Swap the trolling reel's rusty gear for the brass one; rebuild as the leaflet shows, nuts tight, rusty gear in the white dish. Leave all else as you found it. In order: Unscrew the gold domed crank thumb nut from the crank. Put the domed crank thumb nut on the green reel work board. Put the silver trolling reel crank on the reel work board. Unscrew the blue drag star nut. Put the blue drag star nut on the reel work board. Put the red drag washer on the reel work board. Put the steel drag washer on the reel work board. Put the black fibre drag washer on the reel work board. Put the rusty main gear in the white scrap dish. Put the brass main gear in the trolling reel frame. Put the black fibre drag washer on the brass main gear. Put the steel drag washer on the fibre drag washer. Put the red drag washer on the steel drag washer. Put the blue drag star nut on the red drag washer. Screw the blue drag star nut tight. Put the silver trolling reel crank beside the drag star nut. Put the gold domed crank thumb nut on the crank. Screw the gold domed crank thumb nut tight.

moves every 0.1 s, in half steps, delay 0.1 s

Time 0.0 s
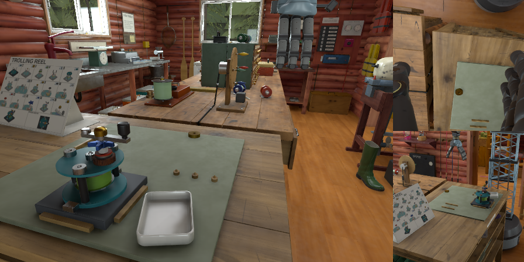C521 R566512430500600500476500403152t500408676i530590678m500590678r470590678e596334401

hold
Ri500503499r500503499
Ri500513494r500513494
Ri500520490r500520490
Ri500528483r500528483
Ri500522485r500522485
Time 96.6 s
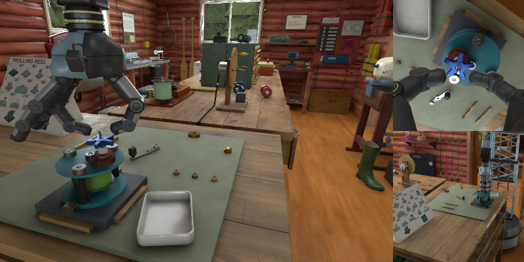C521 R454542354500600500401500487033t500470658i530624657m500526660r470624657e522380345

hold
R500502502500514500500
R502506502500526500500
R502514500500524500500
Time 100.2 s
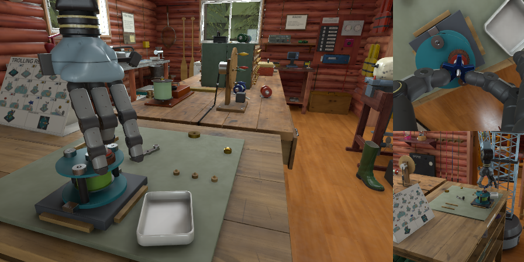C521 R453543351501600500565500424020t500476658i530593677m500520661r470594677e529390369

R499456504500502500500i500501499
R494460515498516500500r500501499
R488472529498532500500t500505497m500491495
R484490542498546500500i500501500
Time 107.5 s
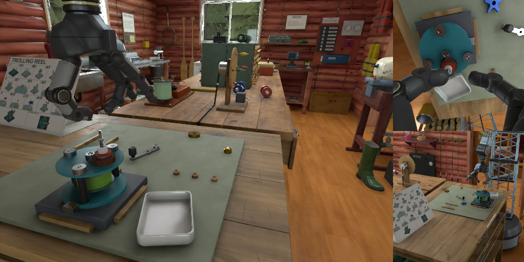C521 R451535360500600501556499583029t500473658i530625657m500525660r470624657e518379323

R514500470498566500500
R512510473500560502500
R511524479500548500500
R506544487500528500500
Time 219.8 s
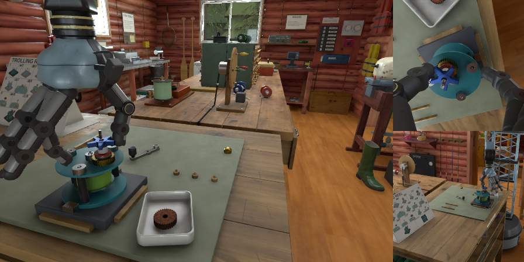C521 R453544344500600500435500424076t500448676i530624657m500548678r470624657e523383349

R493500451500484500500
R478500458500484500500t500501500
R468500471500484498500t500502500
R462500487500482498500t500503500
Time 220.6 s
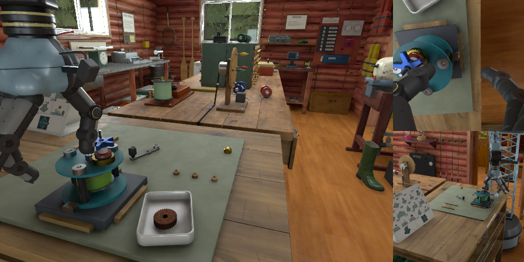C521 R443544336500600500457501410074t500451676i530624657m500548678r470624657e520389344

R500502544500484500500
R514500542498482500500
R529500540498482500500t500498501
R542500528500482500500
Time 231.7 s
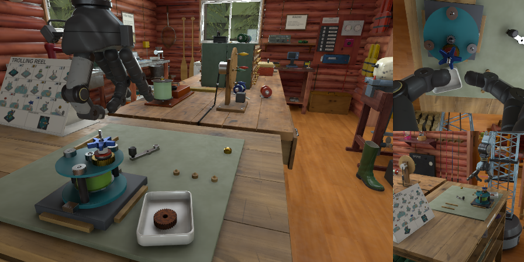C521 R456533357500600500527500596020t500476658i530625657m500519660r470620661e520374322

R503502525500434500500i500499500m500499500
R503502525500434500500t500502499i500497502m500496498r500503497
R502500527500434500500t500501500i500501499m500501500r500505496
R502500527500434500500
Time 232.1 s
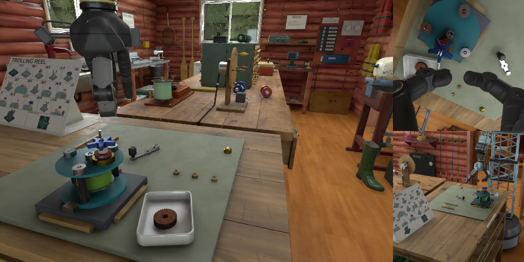C521 R457534363500600500472500596016t500478658i530623658m500517659r470620661e521373332

R502502527500432500500
R503502525500432500500m500501501r500504496
R503502525498434500500
R502500527498434500500
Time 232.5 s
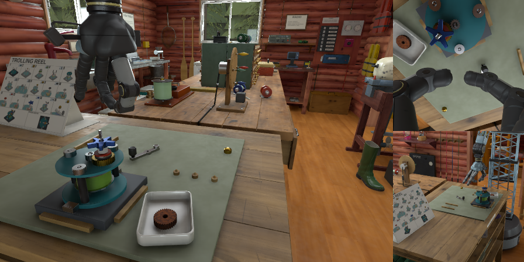C521 R457534368500600500429500571016t500479658i530624657m500518660r470623659e523373342

R504502527500434500500r500504496
R504502527500434500500
R503502525500434500500
R502502527500434500500
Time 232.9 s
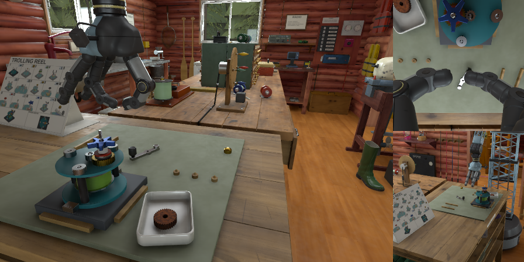C521 R458534373500600500406500534016t500479658i530624657m500519660r470622660e526374352

R502502527500434500500
R503502525500434500500
R503500525500432500500
R504500527500432500500
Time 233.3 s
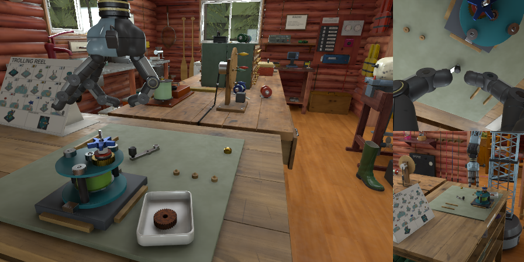C521 R458535379500600500402500479016t500479658i530624657m500519660r470622660e529376362

R502500527500434500500
R502502527500434500500
R503502525500434500500
R505502525500434500500
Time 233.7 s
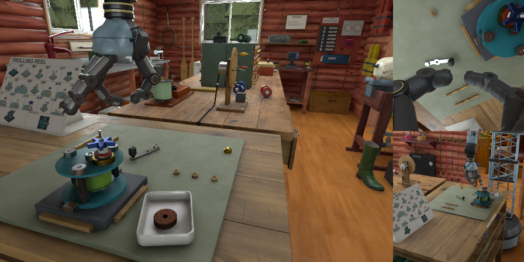C521 R459535384500600500424500435016t500479658i530624657m500519660r470622660e533378371

R502502527500434500500
R502502527500434500500
R502502527500434500500
R503502525500432500500
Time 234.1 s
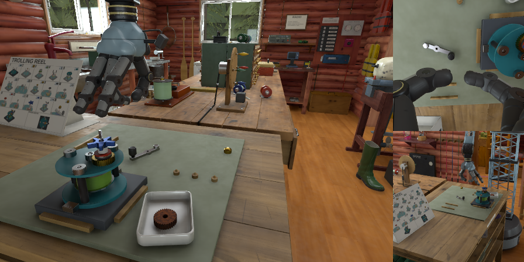C521 R459535390500600500465500406016t500479658i530624657m500519660r470622660e537381379

R503504525500432500500
R503504525500434500500
R503510525500434500500
R505516525502434500500
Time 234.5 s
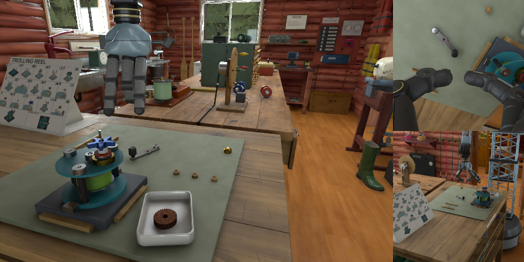C521 R460536395500600500514500401016t500479658i530624657m500519660r470622660e542386387

R502528527502434500500
R503540525500436500500e516554532
R503566523500444498500e510576528
R501586518500454500500e500584514
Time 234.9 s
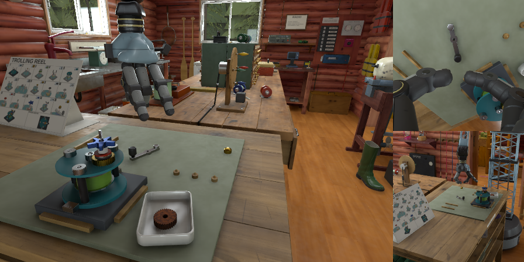C521 R460542400500600500559500419016t500479658i530624657m500519660r470622660e545394394

R501594508500472500500e496582501
R500586502
R500554500
hold
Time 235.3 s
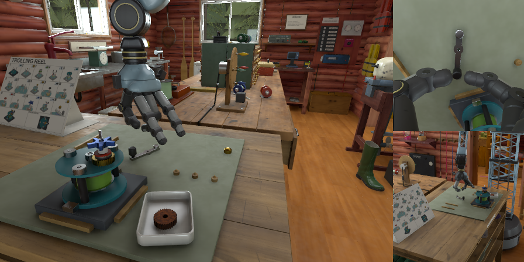C521 R461560403501600500576499435016t500479658i530624657m500519660r470622660e544412395

R500498500502500502500
hold
hold
R500512500
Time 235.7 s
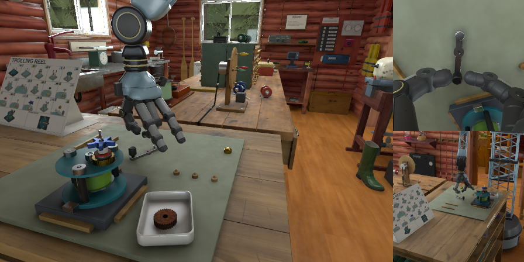C521 R461562403500600500576500435016t500479658i530624657m500519660r470622660e544413394

R502522500
R502520498
hold
hold
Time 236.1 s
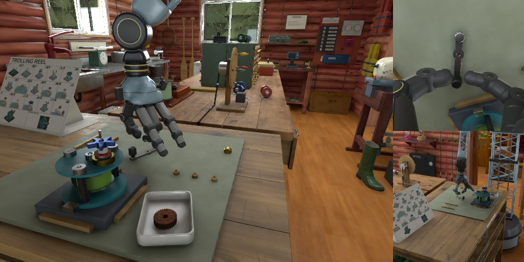C521 R461566403500600500576500435016t500479658i530624657m500519660r470622660e544416394

hold
R500508500
R500520500500502500500
R500534498
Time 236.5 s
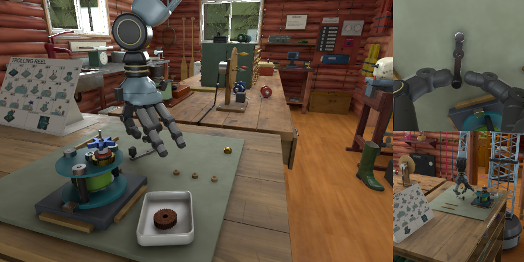C521 R461566403500600500576500435016t500479658i530624657m500519660r470622660e543417394

R498542498500504500500
R498540498
R500532500
R502524502
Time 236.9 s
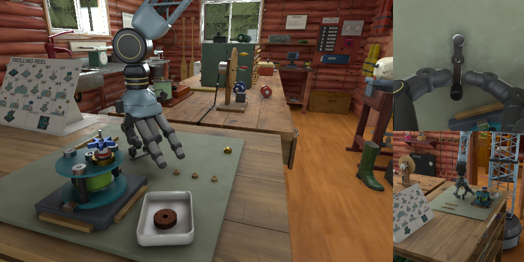C521 R460574402501600500574500433016t500479658i530624657m500519660r470622660e542424392

R502518500
R500510500
hold
Rr500505495
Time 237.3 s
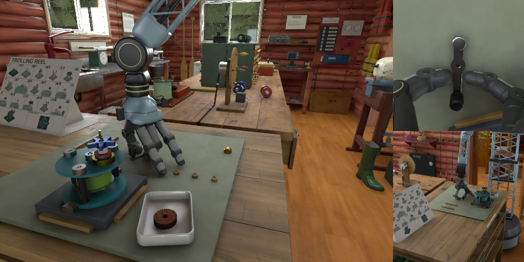C521 R461578403500600500574500433016t500479658i530624657m500519660r470622660e542428391

Rt500504500m500497500r500503497
Rt500505500m500495500
hold
Rt500499500m500495500
Rt500502498i500500501m500495497r500503498
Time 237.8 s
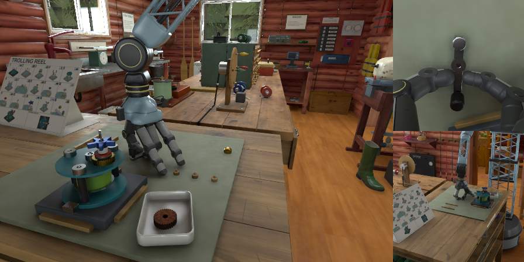C521 R461578403500600500574500433010t500482658i530624657m500515660r470622660e542428391

Rt500509494i500497503m500485491r500499500
Rt500516490i500493506m500477484r500496503
Rt500516491i500493506m500477485r500492506
Ri500492506m500476485
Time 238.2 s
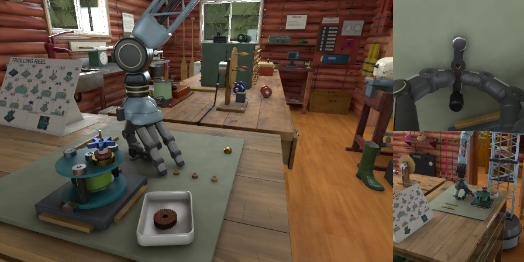C521 R461578402500600500574500433007t500483657i530622659m500513659r470622659e542428391

Rt500516491i500492506m500475484r500492506
Rt500517490i500492506m500474483r500492506
Ri500492506m500473482r500492506
hold
R498498502
R497492504t500517489i500492506m500473481r500492506
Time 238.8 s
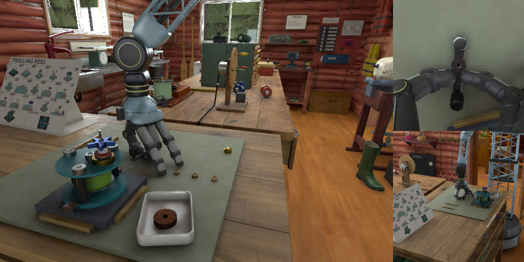C521 R461578402501600499574499433006t500484658i530617663m500513660r470617663e542428391

R495476503
R498454502i500492505r500492505
R500428500i500492505r500492505
R500404500i500492505r500492505
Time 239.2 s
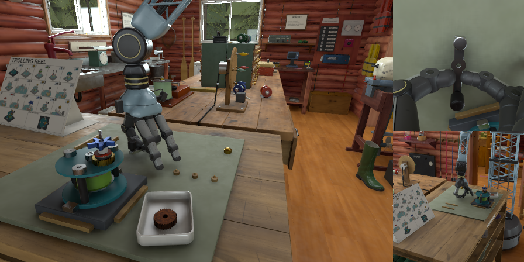C521 R460573403500600500574500433006t500484658i530609669m500513660r470610668e542423392

R498392498i500492504r500492505
R497388492i500495502r500493504e516410514
R495396475498502500500e512414504
R492406454498504500500i500496502e502418488
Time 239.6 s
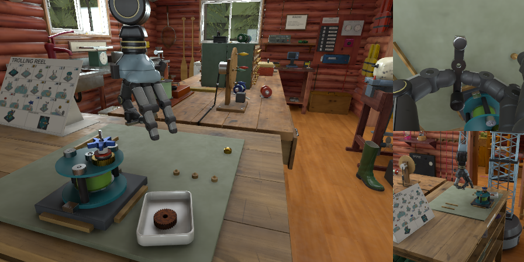C521 R460549401500600501574501433006t500484658i530599674m500513660r470600674e545404395

R488428428500506498500e488432470
R483452407500508498500
R481476394500508498500
R479488394500508500500
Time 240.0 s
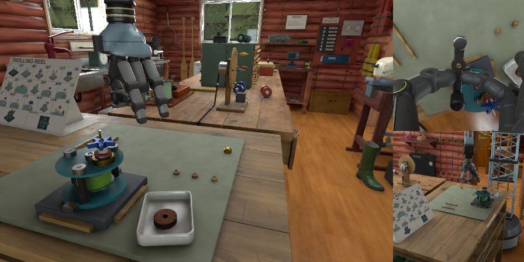C521 R457536385500600501571501429006t500484658i530596676m500513660r470599675e543388390

R479494392498508500500
R479496390498508500500
R481498392498508500500
R482498400500508500500
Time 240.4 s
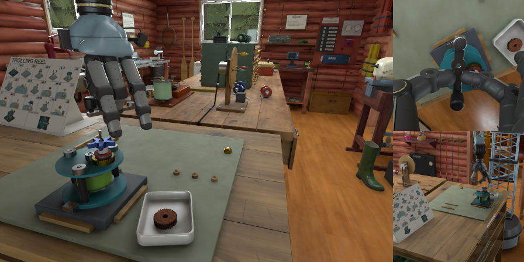C521 R453535362500600500566500425006t500484658i530595676m500513660r470598675e535384377

R486502425
R494512457500502500500
R498514484
hold
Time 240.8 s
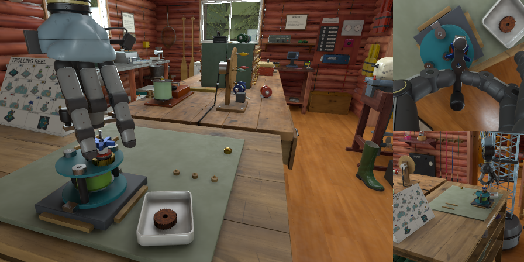C521 R451536349500600501564500423006t500484658i530595676m500513660r470598675e530384367

hold
R500500500
R500500500
R500502502
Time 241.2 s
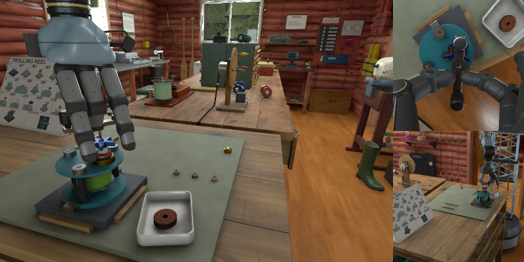C521 R451537349500600500564500423006t500484658i530595676m500513660r470598675e529385367

R500508502
R502514500
R500516500
R500514500
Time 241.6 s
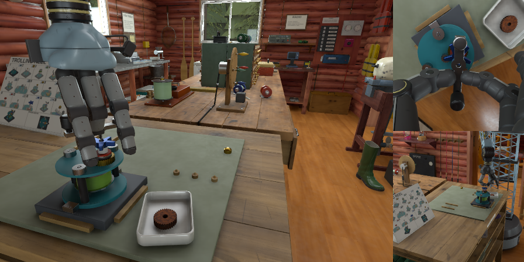C521 R451539349500600500564500423006t500484658i530595676m500513660r470598675e529386367

R500514500
R500516500
R500516500
R502510500
